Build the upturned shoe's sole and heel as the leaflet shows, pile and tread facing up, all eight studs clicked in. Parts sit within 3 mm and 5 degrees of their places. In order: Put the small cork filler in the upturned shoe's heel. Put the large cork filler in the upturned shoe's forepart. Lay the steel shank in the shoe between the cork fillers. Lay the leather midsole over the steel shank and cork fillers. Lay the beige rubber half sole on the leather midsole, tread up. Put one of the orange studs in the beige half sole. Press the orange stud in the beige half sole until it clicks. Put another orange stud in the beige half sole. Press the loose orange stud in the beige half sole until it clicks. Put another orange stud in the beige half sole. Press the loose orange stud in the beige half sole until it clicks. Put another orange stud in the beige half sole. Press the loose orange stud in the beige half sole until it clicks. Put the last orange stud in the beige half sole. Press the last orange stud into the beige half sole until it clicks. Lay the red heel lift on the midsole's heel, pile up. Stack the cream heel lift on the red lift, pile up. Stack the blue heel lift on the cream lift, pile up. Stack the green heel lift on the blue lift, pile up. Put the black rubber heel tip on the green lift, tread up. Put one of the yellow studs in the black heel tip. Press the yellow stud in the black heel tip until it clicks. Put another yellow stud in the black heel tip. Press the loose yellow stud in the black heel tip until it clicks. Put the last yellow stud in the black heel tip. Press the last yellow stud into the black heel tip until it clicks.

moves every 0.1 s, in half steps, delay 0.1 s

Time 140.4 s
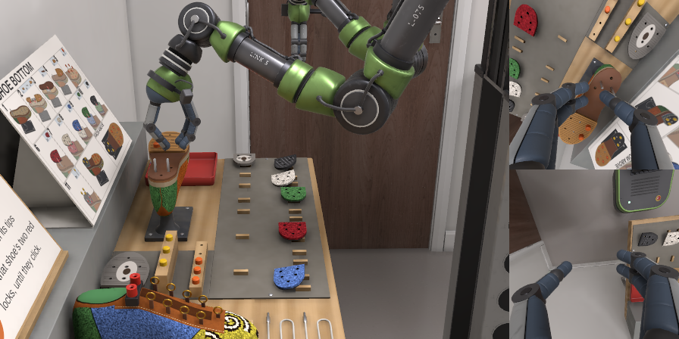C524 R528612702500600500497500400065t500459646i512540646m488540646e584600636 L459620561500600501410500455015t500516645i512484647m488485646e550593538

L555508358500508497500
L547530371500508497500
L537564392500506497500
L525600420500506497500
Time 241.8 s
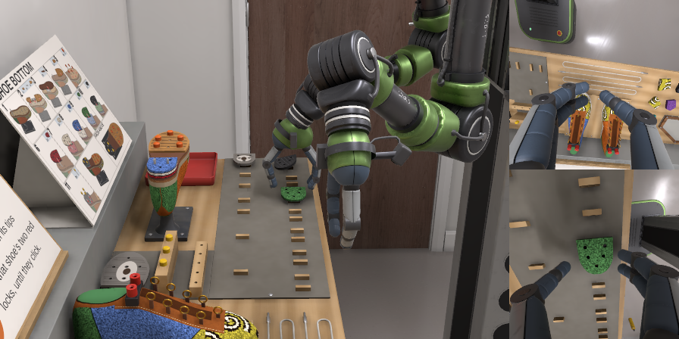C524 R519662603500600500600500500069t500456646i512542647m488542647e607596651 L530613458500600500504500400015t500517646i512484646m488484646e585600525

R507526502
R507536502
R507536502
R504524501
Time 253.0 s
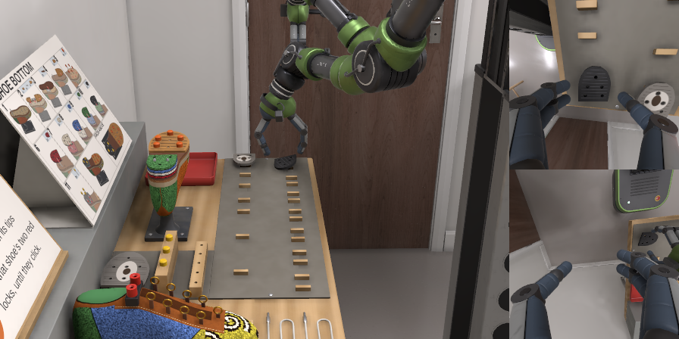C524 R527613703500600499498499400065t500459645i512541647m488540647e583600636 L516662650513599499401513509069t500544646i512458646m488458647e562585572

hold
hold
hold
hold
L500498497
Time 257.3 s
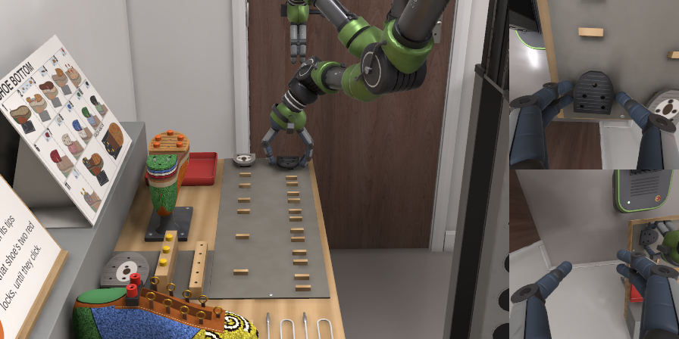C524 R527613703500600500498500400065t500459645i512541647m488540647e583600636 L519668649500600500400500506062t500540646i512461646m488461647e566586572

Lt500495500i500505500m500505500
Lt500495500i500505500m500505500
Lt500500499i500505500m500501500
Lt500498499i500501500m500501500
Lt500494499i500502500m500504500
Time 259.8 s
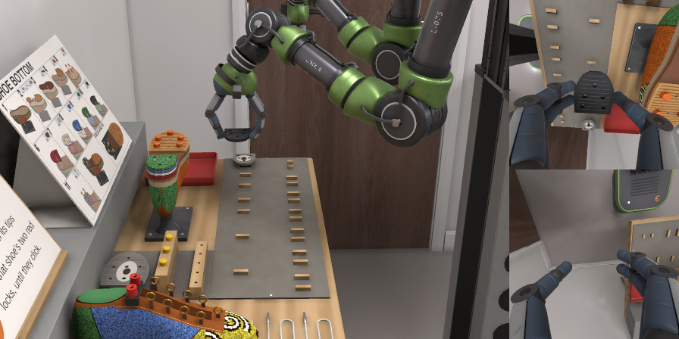C524 R527613703500600500498500400065t500459645i512541647m488540647e583600636 L487625588501600501400501502053t500535645i512466646m488465647e568598537

L383494407499498501500
L378502414
L377506419
L391506427
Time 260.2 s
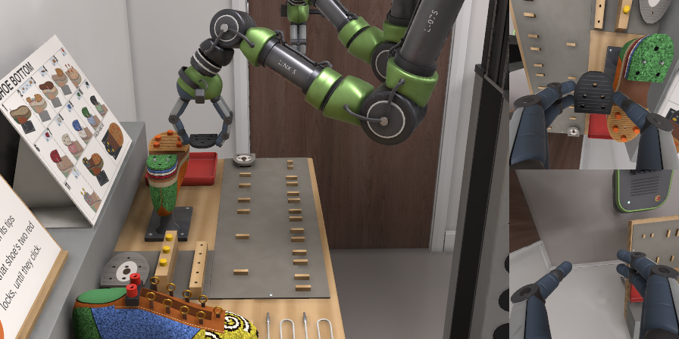C524 R527613703500600500498500400065t500459645i512541647m488540647e583600636 L469623573501600500400501501053t500535645i512466646m488465647e559596537

L411506439
L440504458
L468500475
L487498490
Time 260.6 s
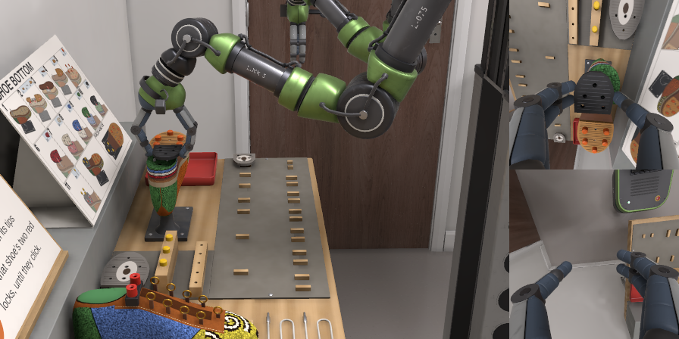C524 R527613702500600500498500400065t500459645i512541647m488540647e583600636 L453624563501600500400501501053t500535645i512466646m488465647e549593536

hold
hold
R501498499
hold
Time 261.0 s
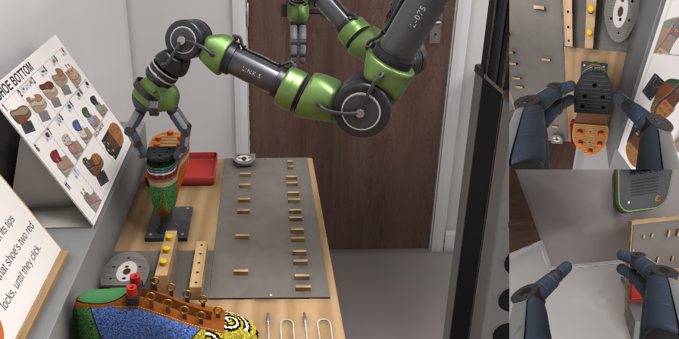C524 R527613703500600500498500400065t500459645i512541647m488540647e583600636 L451624561500600500400500501053t500535645i512466646m488465647e548592536

hold
L503502497503500500500
L503506497503502500500
L503508497
L503508500
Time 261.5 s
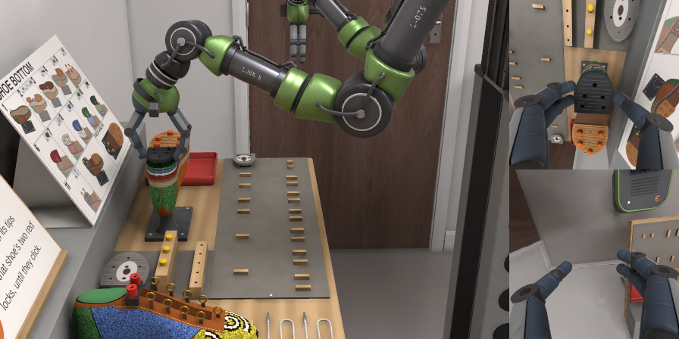C524 R527613703500600500498500400065t500459645i512541647m488540647e583600636 L451625561500600501400500501053t500535645i512466646m488465647e548592536

L503508500
L501508499
L501508499
hold
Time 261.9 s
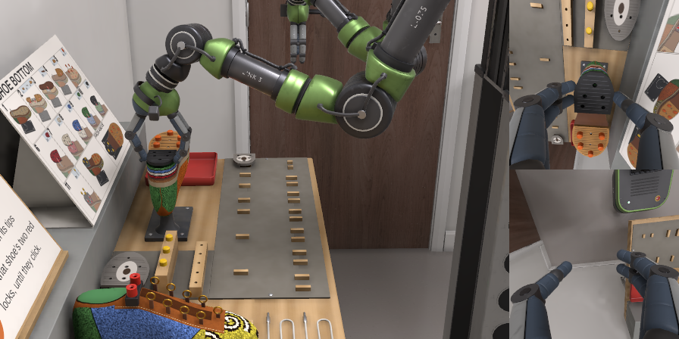C524 R527613703500600500498500400065t500459645i512541647m488540647e583600636 L451627562500600501400500502053t500535645i512466646m488465647e549593536

hold
L504502499
L503502497
L503502497
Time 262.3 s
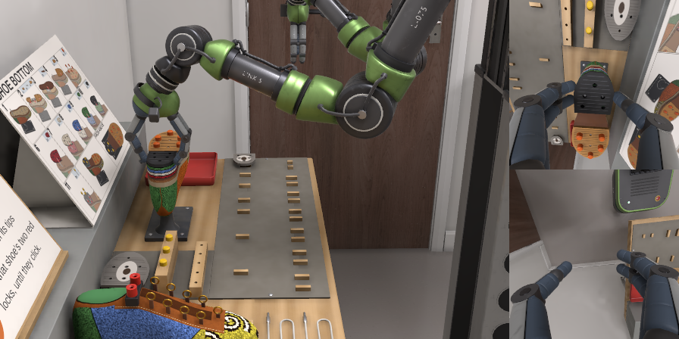C524 R527613703500600500498500400065t500459645i512541647m488540647e583600636 L451627562500600501400500502053t500535645i512466646m488465646e549593536

hold
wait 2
L501500499
Lt500498500i500502500m500502500
Lt500499500i500501500m500501500
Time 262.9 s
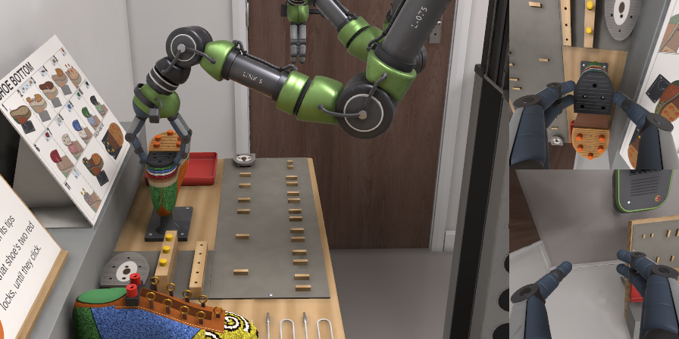C524 R527613703500600500498500400065t500459645i512541647m488540647e583600636 L451628562500600501400500502053t500536645i512466646m488464646e549593536

Lt500501500i500498500m500499500
Lt500503500i500497500m500497500
Lt500504500i500496500m500496500
Lt500504500i500496500m500496500
Lm500498500
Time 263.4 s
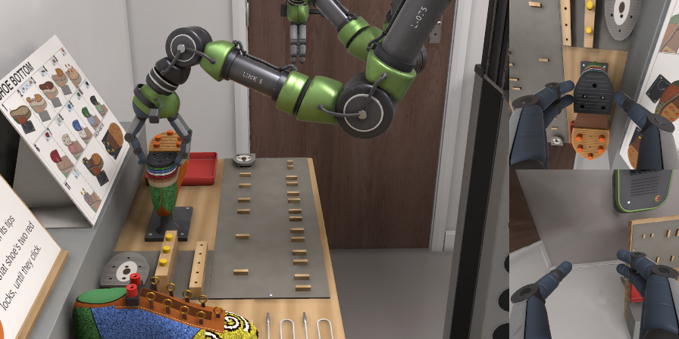C524 R527613703500600500498500400065t500459645i512541647m488540647e583600636 L451628562500600501400500502059t500538646i512463646m488462647e549593536

Li500498500m500499500
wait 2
L503490497
L503478497
L501468499
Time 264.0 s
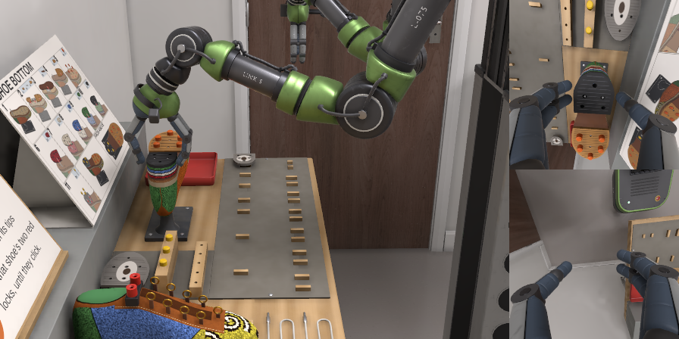C524 R527613703500600500498500400065t500459645i512541647m488540647e583600636 L451628561500600501400500502064t500541646i512460646m488460647e549593536

L501466499
L503472500
hold
hold
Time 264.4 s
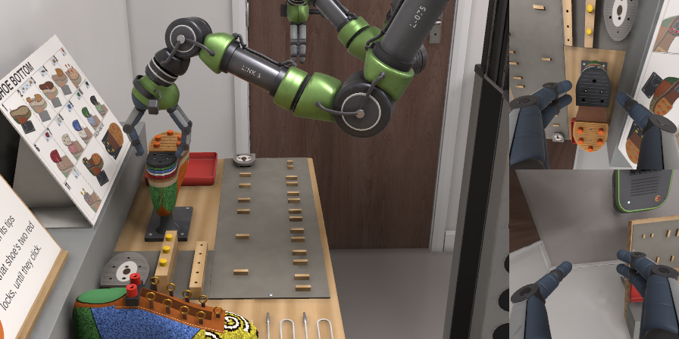C524 R527613703500600500498500400065t500459645i512541647m488540647e583600636 L451623561500600501400500502064t500541646i512460646m488460647e548592536

L503496497
hold
hold
L506488477501494499500t500496500i500504500m500504500
L512482455500486497500t500488500i500512500m500512500
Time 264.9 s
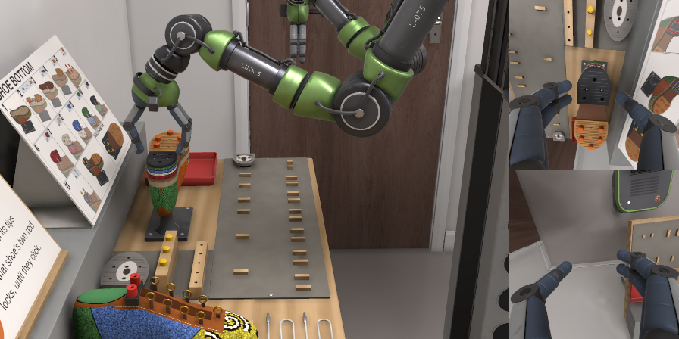C524 R527613703500600500498500400065t500459645i512541647m488540647e583600636 L451622561500600501400500502064t500541646i512460646m488460647e548592536

L518488421500474497500t500488500m500512500
L524508399499466496500t500488500i500512500m500512500
L523540397499462496500t500488500i500512500m500512500
L519572407499462496500t500488500i500511500m500512500
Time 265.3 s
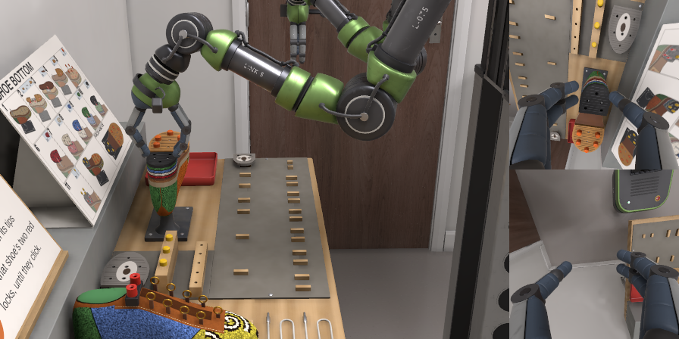C524 R527613703500600500498500400065t500459645i512541647m488540647e583600636 L453620552501600502400501491041t500529646i512471646m488471647e549593533

L512600432499466496500t500498500i500501500m500501500
L506616452500470497500t500495498i500503499m500504499
L505622470500476497500t500496500i500503500m500504500
L503618480499482499500
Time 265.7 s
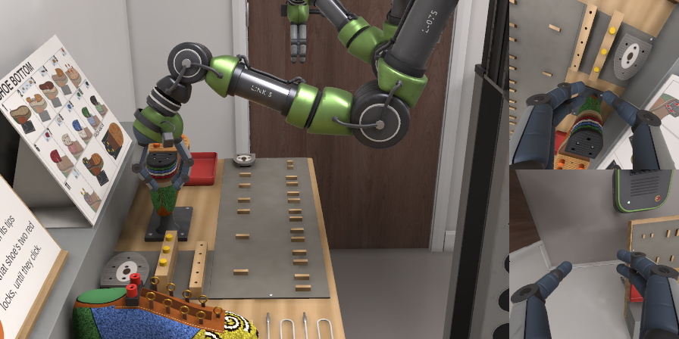C524 R527613702500600500498500400065t500459645i512541647m488540647e583600636 L455634540504600502404504472025t500521645i512478646m488479647e554595530

L503600489500488500500i500503501
L503576494500492500500t500499500i500501500m500501500
L503544497t500495498i500503499m500504499
Lt500501500i500502500m500501500
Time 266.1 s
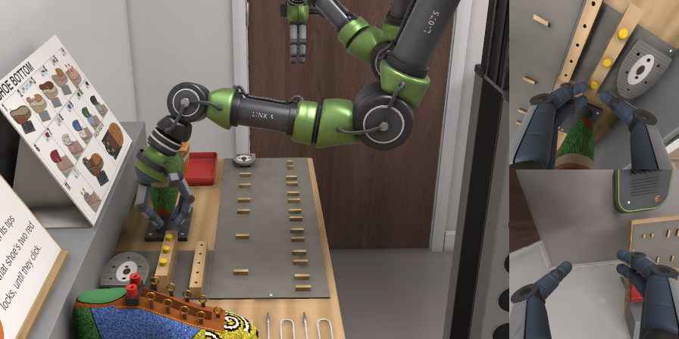C524 R527613702500600500498500400065t500459645i512541647m488540647e583600636 L455651537505600502407505463016t500516646i512482647m488484647e555596529

L503506500t500501500
hold
hold
hold
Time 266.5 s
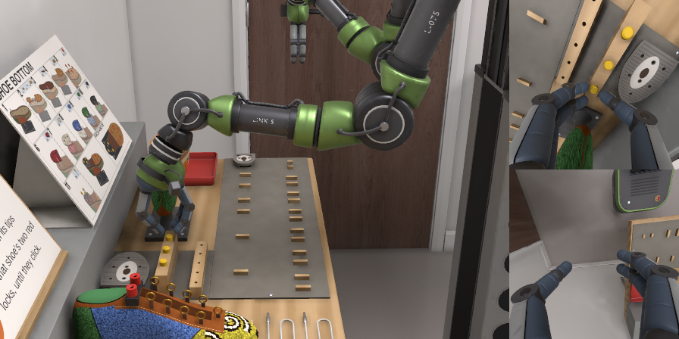C524 R527613702500600500498500400065t500459645i512541647m488540647e583600636 L456654537505600502407505463015t500516645i512484647m488485647e555596529

L501508499
L501516499499500501500
L500522497
L500522497
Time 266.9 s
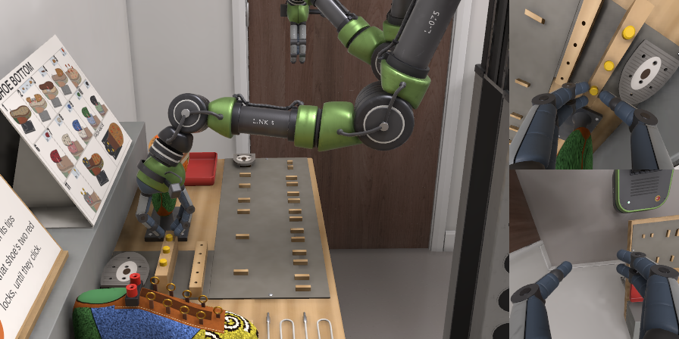C524 R527613702500600500498500400065t500459645i512541647m488540647e583600636 L456656537504600502407505463015t500517645i512484647m488485647e555596529

L500516497
hold
hold
hold
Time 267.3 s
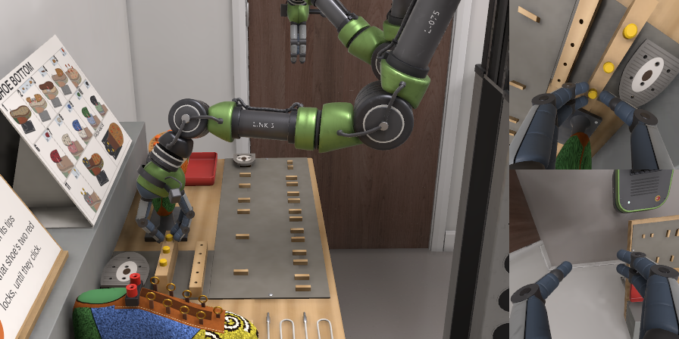C524 R527613702500600500498500400065t500459645i512541647m488540647e583600636 L455658537504600502407504463015t500517645i512484647m488485646e555595529

hold
Lt500497500i500504500m500503500
Lt500496500i500505500m500504500
Lt500496500i500505500
Lt500496500i500505500m500504500
Lt500496500i500505500m500505500
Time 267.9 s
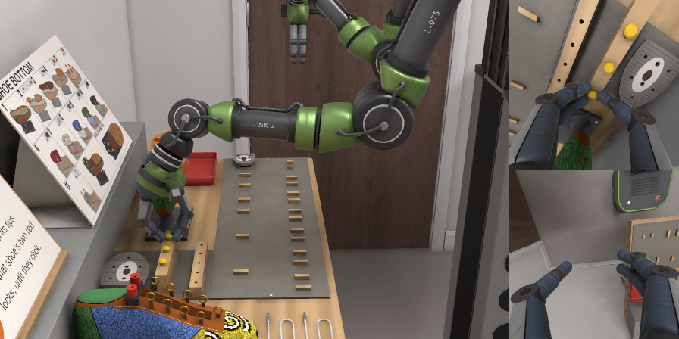C524 R527613702500600500498500400065t500459645i512541647m488540647e583600636 L455658537504600502407505463010t500513645i512488647m488485646e555595529

Lt500498500i500500499
L501504499i500503498m500501499
Lt500497498i500505498m500502499
hold
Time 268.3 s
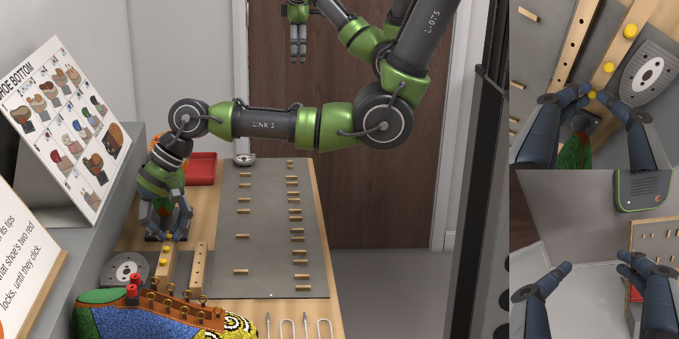C524 R527613703500600500498500400065t500459645i512541647m488540647e583600636 L455657537504600502407505463008t500512646i512488647m488486647e555595529

L501500499
L501494499
L501486499
L501478499
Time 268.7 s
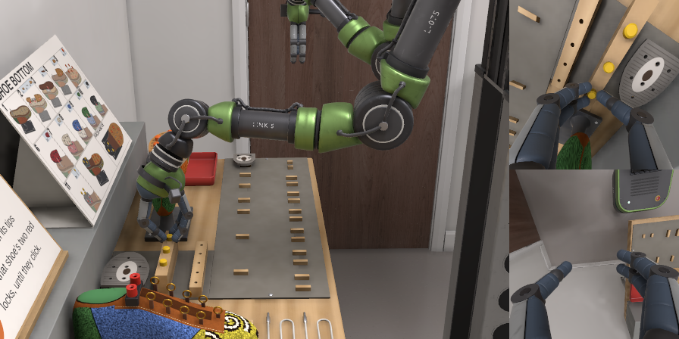C524 R527613702500600500498500400065t500459645i512541647m488540647e583600636 L455658537504600502407505463007t500512645i512488647m488488646e555595529

hold
L504488499i500502499
hold
hold
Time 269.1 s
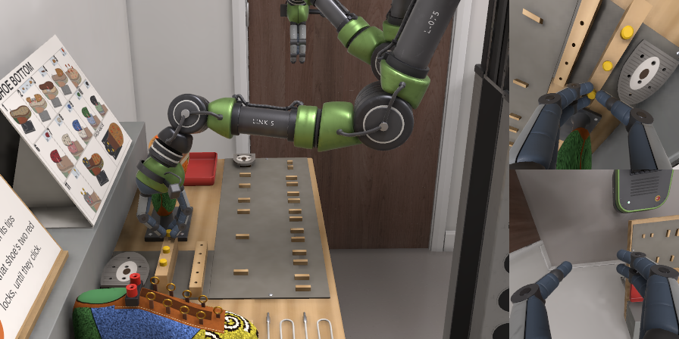C524 R527613702500600500498500400065t500459645i512541647m488540647e583600636 L455655537504600502407504463005t500511645i512490647m488488646e555596529

hold
L501480499
L501460499
L503440500
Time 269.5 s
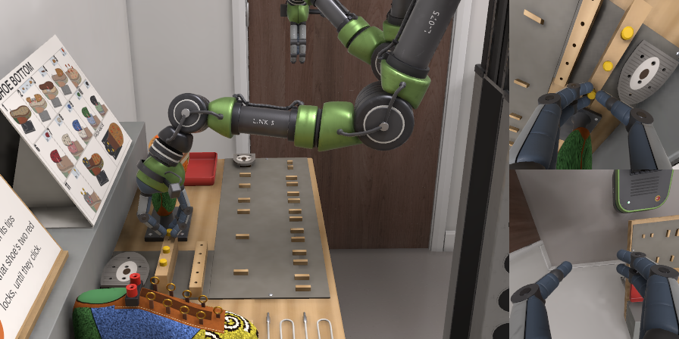C524 R527613702500600500498500400065t500459645i512541647m488540647e583600636 L455655537504600502407504463005t500511644i512490647m488488646e555596529

L503430500
L503410500
L501388499
L501368499
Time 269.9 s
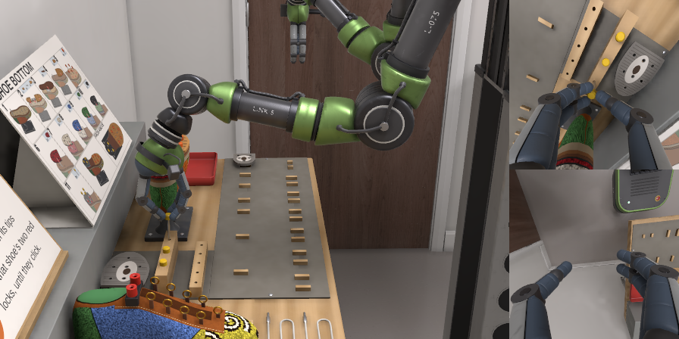C524 R527613702500600500498500400065t500459645i512541647m488540647e583600636 L455644537504600502407504462005t500511644i512490647m488488646e555596529

L501360501
L497360517500498500500
L492370538500496500500m500501500
L480396572501490499500m500502499
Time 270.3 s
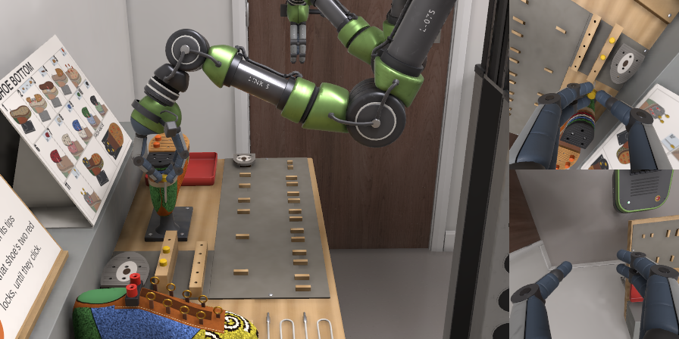C524 R527613702500600500498500400065t500459645i512541647m488540647e583600636 L455623537503600502407504462005t500511644i512490647m488488646e551594530

L473428601501486499500
L467460621500484497500i500501500m500501500
L467484624499484499500
L471502603500486500500
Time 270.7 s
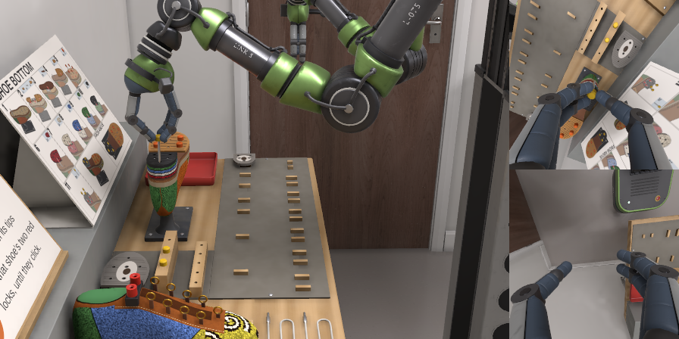C524 R527613702500600500498500400065t500459645i512541647m488540647e583600636 L451609551504600502410504457005t500511644i512490647m488488646e541589537

L482514573500488500500i500502499
L491514539
L498510516
hold
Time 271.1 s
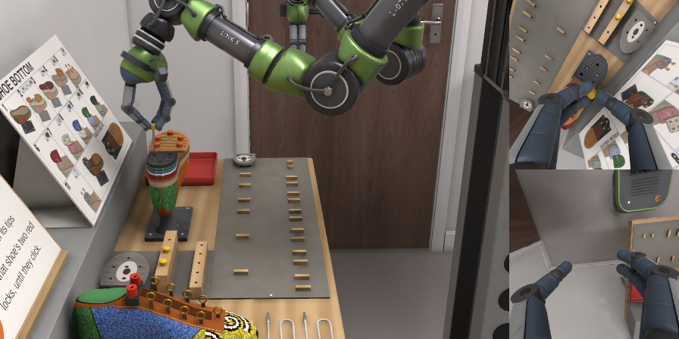C524 R527613703500600500498500400065t500459645i512541647m488540647e583600636 L447611565504600502413505450005t500511644i512490647m488488646e536585544

L501500499501500501500m500502499
hold
hold
L501502499507500499500
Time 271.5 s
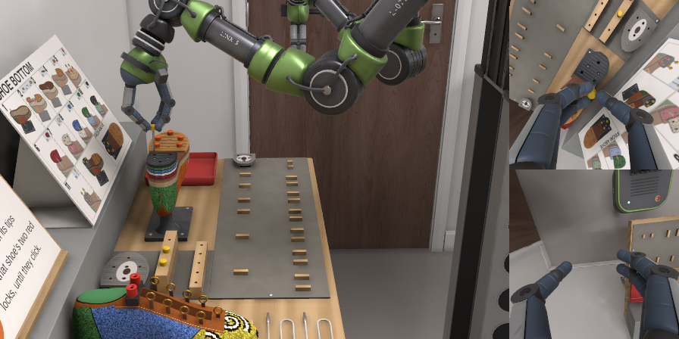C524 R527613702500600500498500400065t500459645i512541647m488540647e583600636 L447611566504600502414504450004t500511644i512490647m488488646e536584544

L501504499511500497500
L501504499511500497500
hold
L501502499
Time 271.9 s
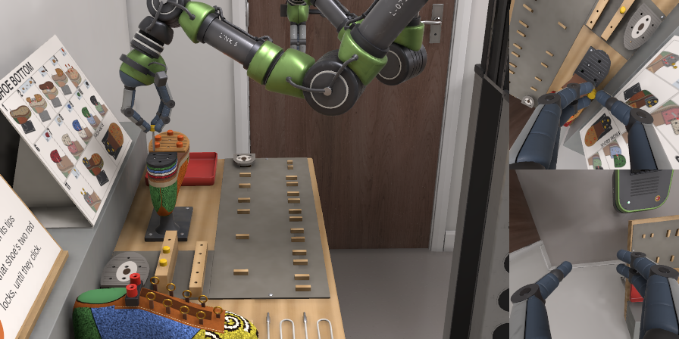C524 R527613703500600500498500400065t500459645i512541647m488540647e583600636 L447612566505600506414507450004t500511644i512490647m488488646e535585543

L501504499501500499500
L501506499
L501508499
L503508497
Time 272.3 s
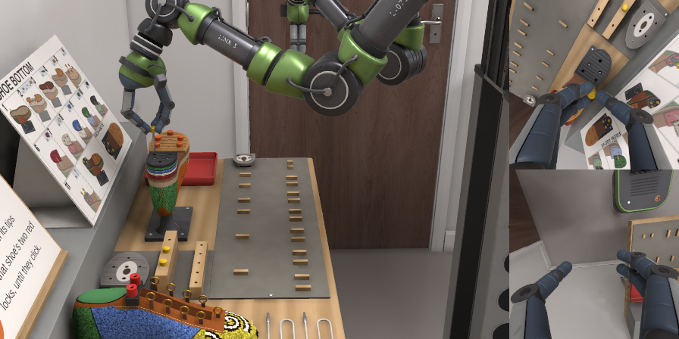C524 R527613703500600500498500400065t500459645i512541647m488540647e583600636 L446613566506600508414509450004t500511644i512490647m488488646e535585543

L503508497
L503506497
hold
hold
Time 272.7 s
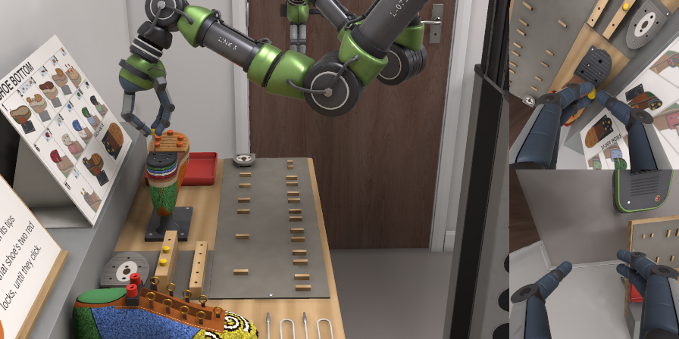C524 R527613703500600500498500400065t500459645i512541647m488540647e583600636 L446614566506600508414509450004t500511644i512490647m488488646e536585543

hold
L503506497496500501500
L503514497494500503500
L503522497493500504500
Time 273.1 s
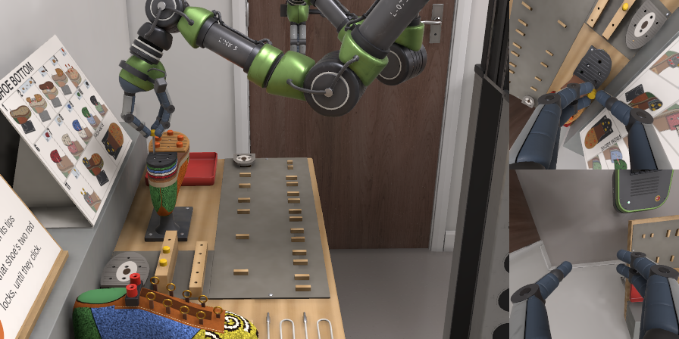C524 R527613703500600500498500400065t500459645i512541647m488540647e583600636 L446615566505600507414508450004t500511644i512490647m488488646e536585543

L503526497493500504500
L501530499
L501532499496502501500
L501532499
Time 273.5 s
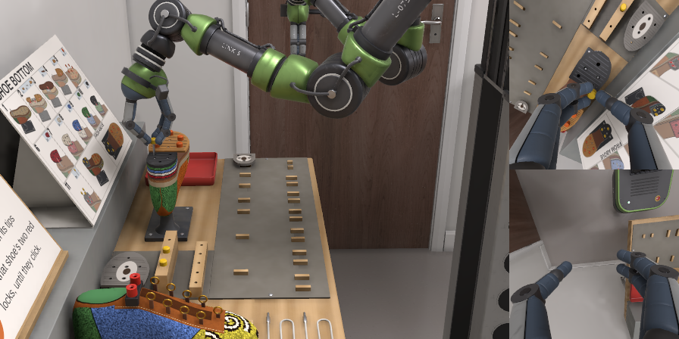C524 R527613703500600500498500400065t500459645i512541647m488540647e583600636 L446619566504600503413505450004t500511644i512490647m488488646e537586543

L501530499499500501500
L503522497
hold
hold
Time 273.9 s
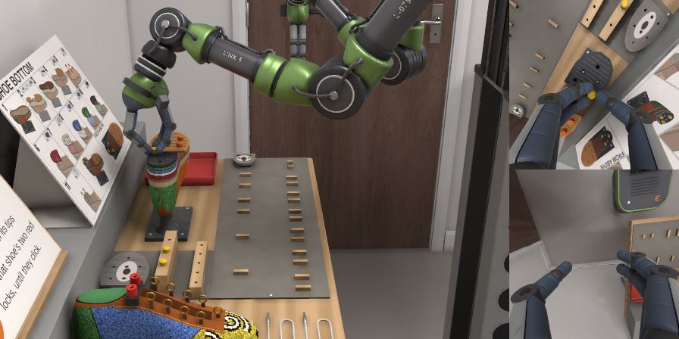C524 R527613703500600500498500400065t500459645i512541647m488540647e583600636 L446624566504600502413504450004t500511644i512490647m488488646e538586543

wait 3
Li500501500m500501500
Lt500499500
L501498499t500501500i500499500m500499500
Lt500502500i500498500m500498500
Lt500503500i500497500m500497500
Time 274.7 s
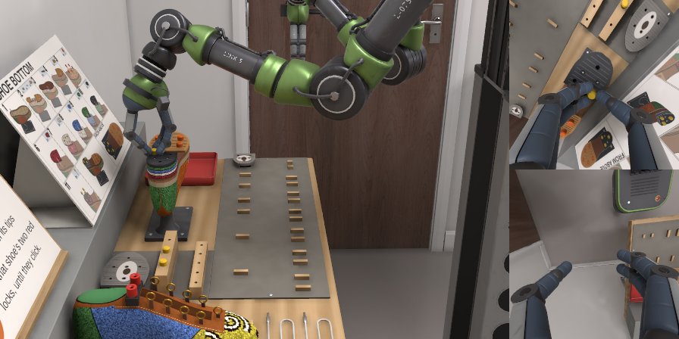C524 R527613703500600500498500400065t500459645i512541647m488540647e583600636 L446624566503600502413504450006t500512645i512489647m488488646e539587543

hold
Lm500498500
Lt500501500i500497500
Lt500502500
L503496497t500502501m500500501
L503492497m500500501
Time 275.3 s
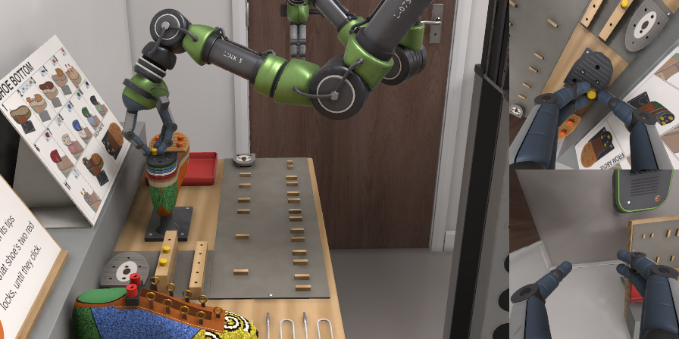C524 R527613703500600500498500400065t500459645i512541647m488540647e583600636 L446624566503600502413504450012t500515645i512486647m488485646e539587543

L506480503
L510472507
L521474516
L531484518
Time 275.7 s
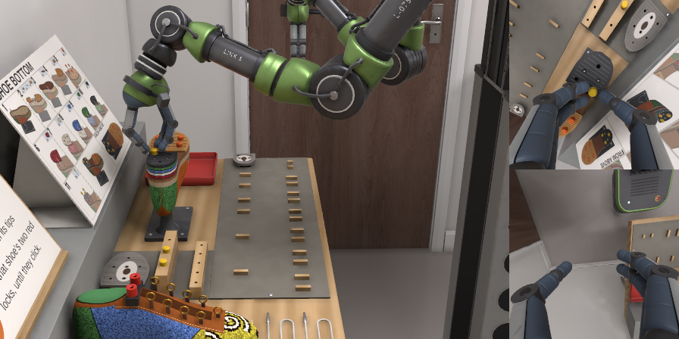C524 R527613703500600500498500400065t500459645i512541647m488540647e583600636 L447622566503600502413504450014t500516646i512485647m488485647e538586543

L528498515
L518506507
L508514500
L503518497
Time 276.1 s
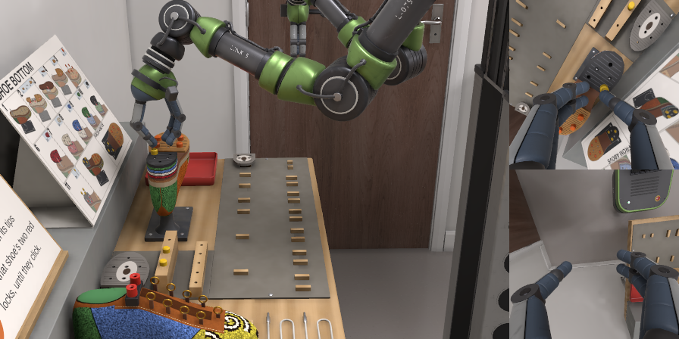C524 R527613703500600500498500400065t500459645i512541647m488540647e583600636 L450621569503600502413504450014t500516646i512485647m488485647e541587544

L501520499
L503524497
L504524499t500503501
L504518499
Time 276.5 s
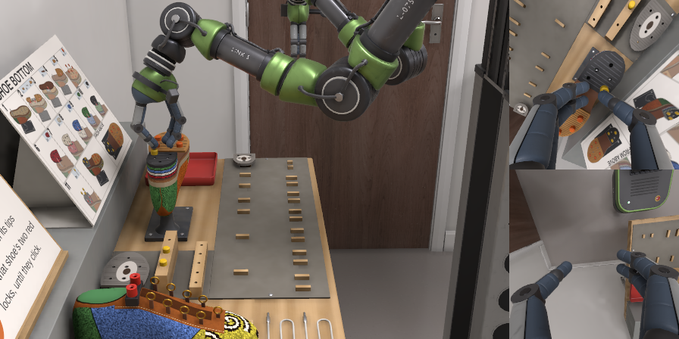C524 R527613702500600500498500400065t500459645i512541647m488540647e583600636 L450622569502600502413503450012t500514645i512485647m488485647e541588544

L506506500t500504502
L504494499t500505503
L497488494
L486488488t500504502
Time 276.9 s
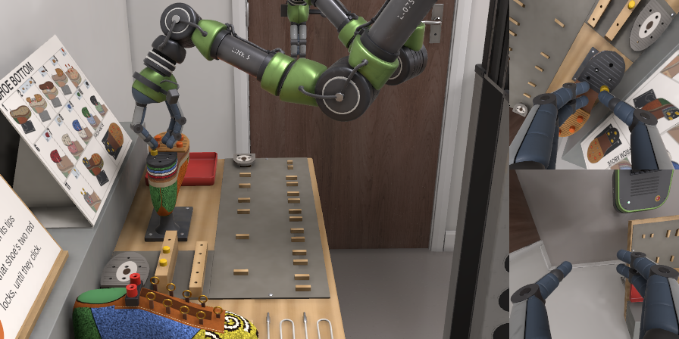C524 R527613702500600500498500400065t500459645i512541647m488540647e583600636 L450622569502600502413503450013t500515645i512485647m488485647e541588544

L479492484
L478500483t500500499
L487514487497500506500t500498499
L493524493493500513500
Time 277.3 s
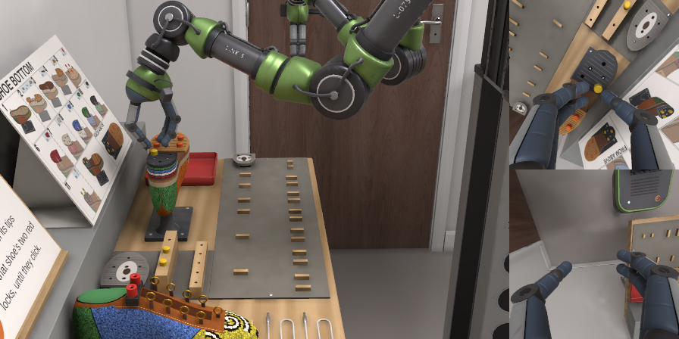C524 R527613703500600500498500400065t500459645i512541647m488540647e583600636 L447621567503600502413504450017t500519646i512485647m488485647e539586543

L500522497
hold
L503506500499500504500
hold
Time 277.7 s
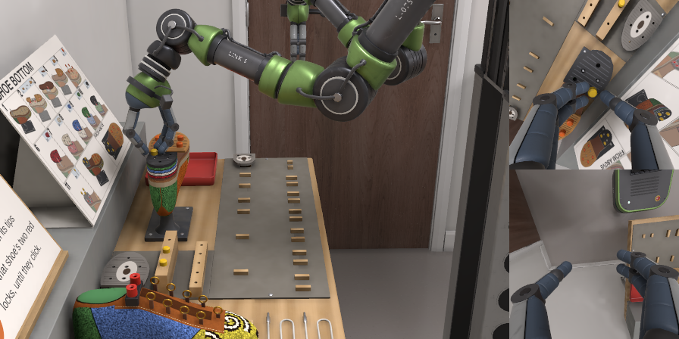C524 R527613703500600500498500400065t500459645i512541647m488540647e583600636 L446624567498600499413498450015t500517646i512485647m488485647e541588543

hold
L503500497
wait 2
Lt500495500i500505500m500505500
hold
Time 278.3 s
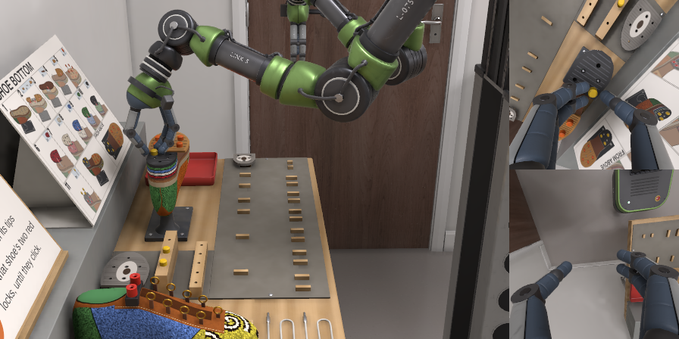C524 R527613703500600500498500400065t500459645i512541647m488540647e583600636 L446624567498600499413497450015t500517646i512485647m488485647e541588543

Lt500495500i500505500m500506500
Lt500495500i500506500m500506500
Lt500499500i500506500m500506500
Lm500505500
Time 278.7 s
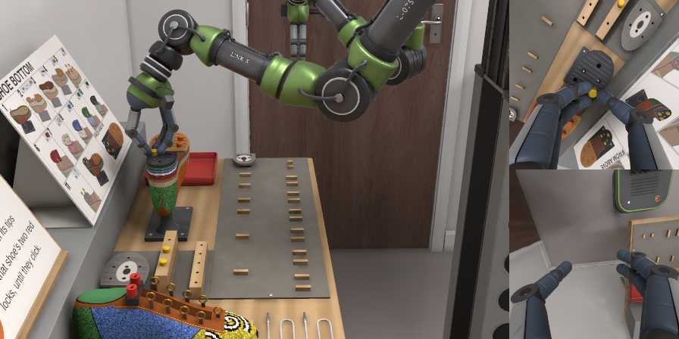C524 R527613703500600500498500400065t500459645i512541647m488540647e583600636 L446624567498600499413497450006t500512646i512488647m488491647e541588543

Lt500496498i500504498m500502499
L500502497t500494497
Lt500492498i500504498m500502499
L500498497t500493498m500502499
